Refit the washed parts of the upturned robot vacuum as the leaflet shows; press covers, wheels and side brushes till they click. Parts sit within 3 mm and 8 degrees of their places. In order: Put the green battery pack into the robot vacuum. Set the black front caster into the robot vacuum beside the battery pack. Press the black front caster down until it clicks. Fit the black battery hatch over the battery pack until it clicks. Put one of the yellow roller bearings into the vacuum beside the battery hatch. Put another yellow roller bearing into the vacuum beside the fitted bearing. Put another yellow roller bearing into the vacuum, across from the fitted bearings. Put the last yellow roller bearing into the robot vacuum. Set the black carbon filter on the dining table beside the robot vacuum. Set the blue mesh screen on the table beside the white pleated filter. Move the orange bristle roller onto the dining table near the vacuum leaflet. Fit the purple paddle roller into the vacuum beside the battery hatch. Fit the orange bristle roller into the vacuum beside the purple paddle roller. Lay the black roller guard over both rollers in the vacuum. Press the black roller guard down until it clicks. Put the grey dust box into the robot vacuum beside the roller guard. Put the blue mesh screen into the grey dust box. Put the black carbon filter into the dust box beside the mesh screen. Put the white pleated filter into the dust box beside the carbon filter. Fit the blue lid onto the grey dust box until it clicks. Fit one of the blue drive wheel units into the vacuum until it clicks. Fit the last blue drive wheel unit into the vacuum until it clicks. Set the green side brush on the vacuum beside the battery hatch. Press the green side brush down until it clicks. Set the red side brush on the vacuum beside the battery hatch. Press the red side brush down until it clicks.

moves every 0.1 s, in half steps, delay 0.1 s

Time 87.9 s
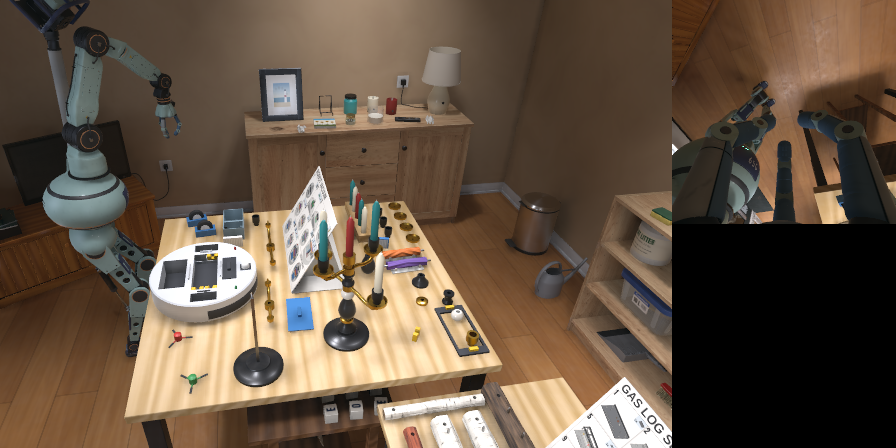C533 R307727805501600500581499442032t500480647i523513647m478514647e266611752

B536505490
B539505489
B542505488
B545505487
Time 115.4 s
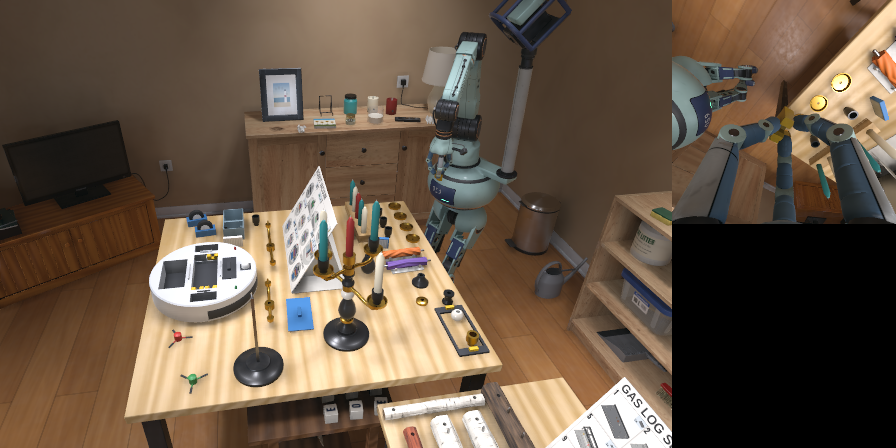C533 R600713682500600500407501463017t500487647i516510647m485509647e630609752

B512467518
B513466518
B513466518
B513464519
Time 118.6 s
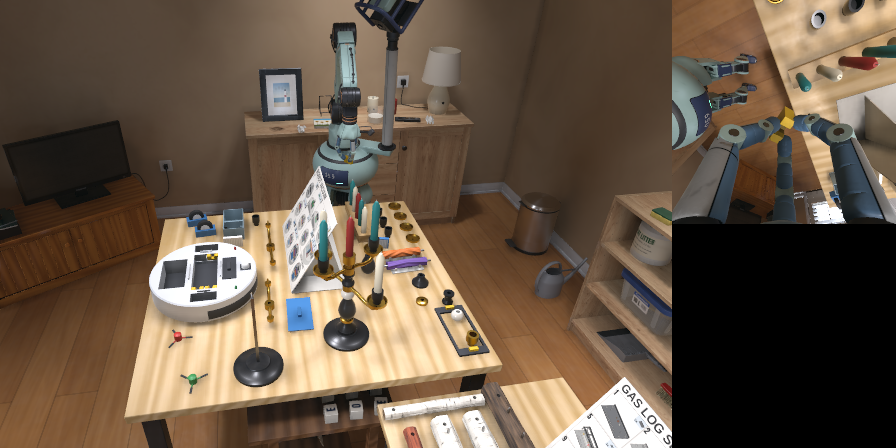C533 R512713714500600501437501422017t500487647i516510647m485509647e503609790

B515460522
B515460522
B515460522
B514460521
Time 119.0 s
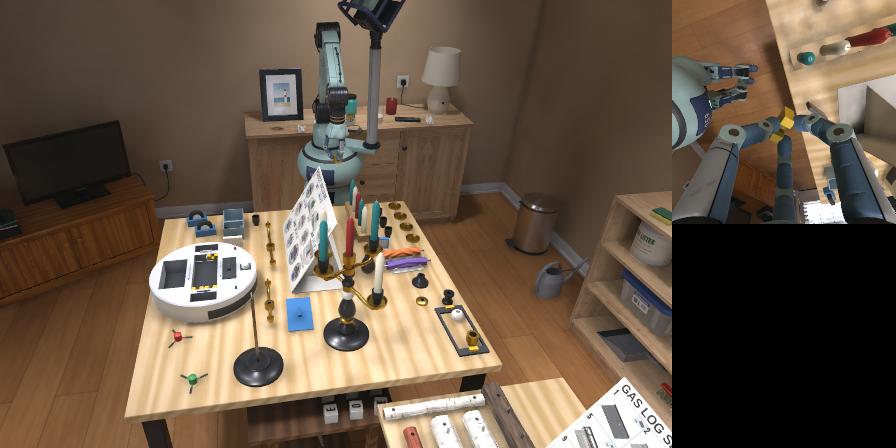C533 R500713715500600501442501418017t500487647i516510647m485509647e486609790

B514460521
B514461521
B514461521
B514462521
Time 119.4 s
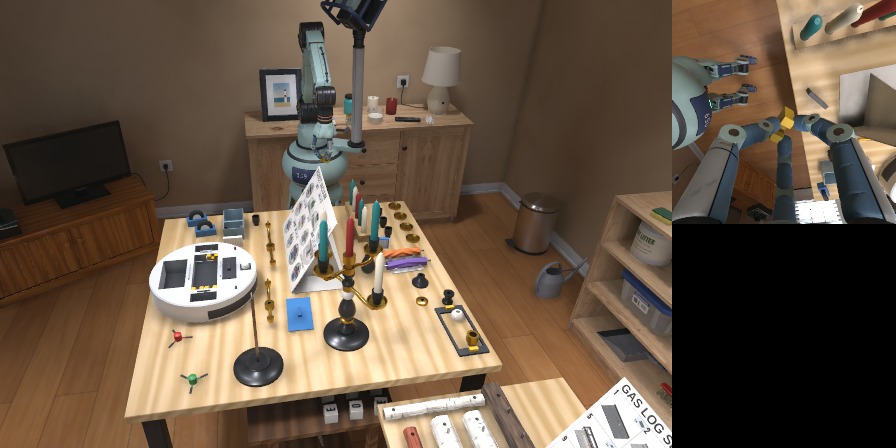C533 R488713715500600501448501415017t500487647i516510647m485509647e469609789

B514462521
B514463520
B514463519
B514464519
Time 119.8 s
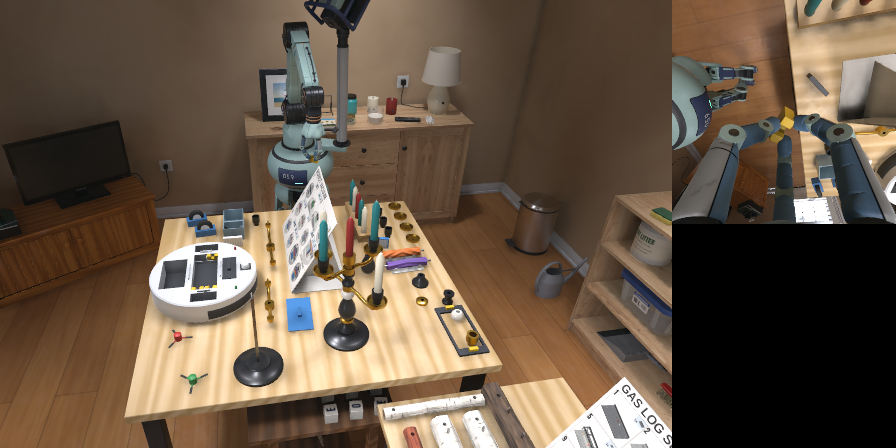C533 R476713714500600501453501412017t500487647i516510647m485509647e453609787

B513465520
B513465519
B512465519
B512466518
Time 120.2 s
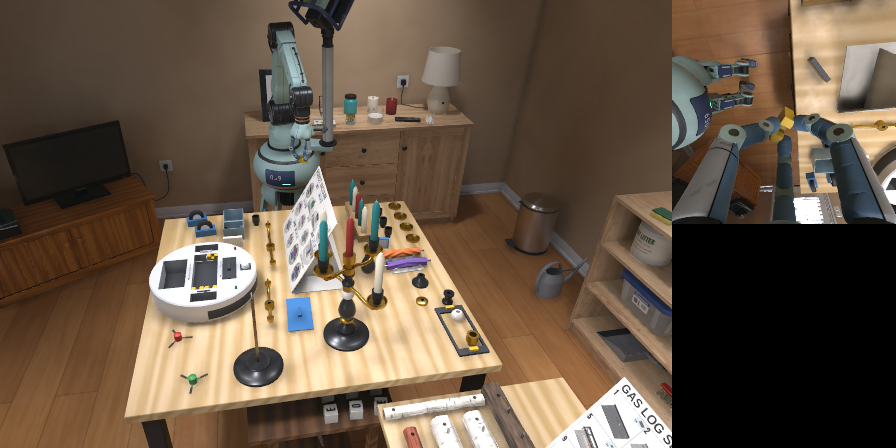C533 R466713713500600501459501409017t500487647i516510647m485509647e438609784

B512466518
B512467518
B512468518
B512469517
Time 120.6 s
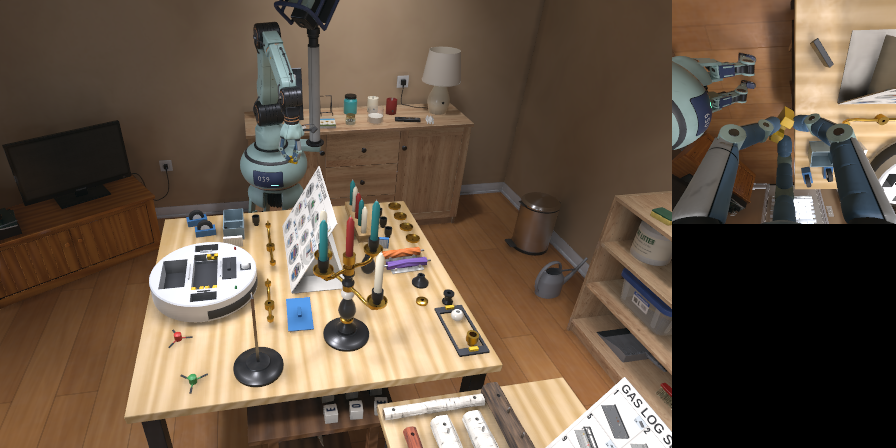C533 R456713711500600501464501407017t500487647i516510647m485509647e424609781

B511469516
B511469516
B511470516
B510472516
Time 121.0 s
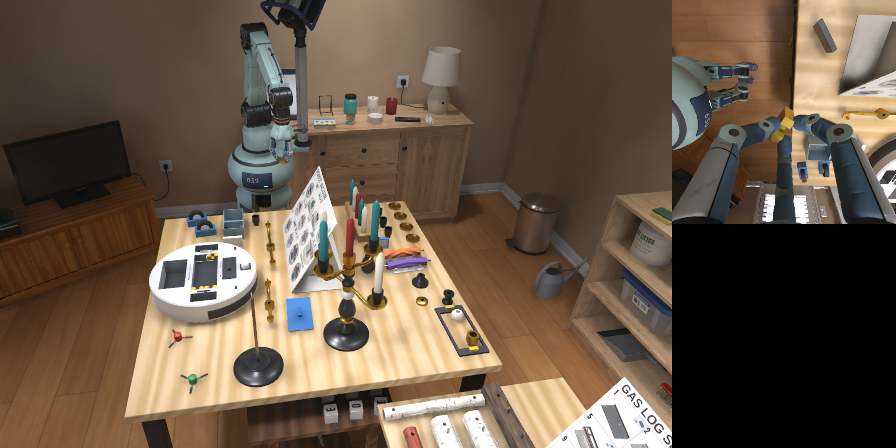C533 R446713709500600501468501405017t500487647i516510647m485509647e412609777

B510472515
B510473514
B510474514
B509475514
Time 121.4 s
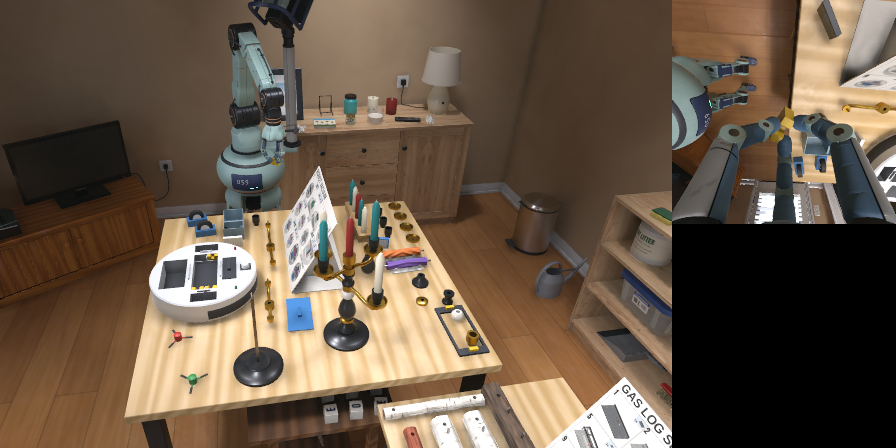C533 R438713707500600501473501404017t500487647i516510647m485509647e401609773

B508476513
B508477512
B508477512
B508478512
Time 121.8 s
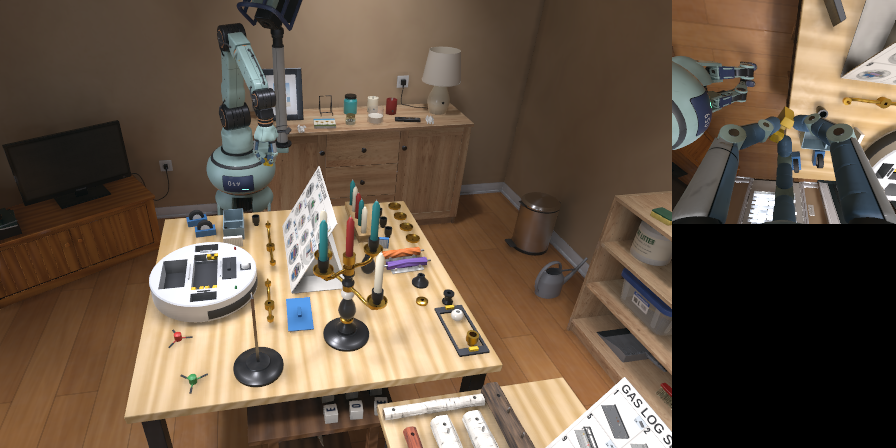C533 R432713704500600501477501403017t500487647i516510647m485509647e392609769

B508479512
B507480511
B507481510
B506482509
